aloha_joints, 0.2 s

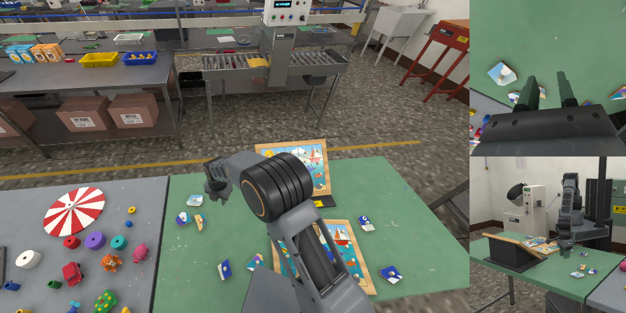R joints -53 48 89 0 43 53, 365 408 84, -1 -1 -100, 0 -100 1, 34. Torso joints 548. Base. Camera 13 197 775, 63 26 -74, 38 -92 0
[-0.928, 0.838, 1.559, 0.002, 0.753, 0.927, 0.36, 0.548, 0.000, 0.000, 0.000]

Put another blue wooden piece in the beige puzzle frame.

[-0.992, 0.953, 1.331, 0.007, 0.861, 0.988, 0.36, 0.548, 0.000, 0.000, 0.000]
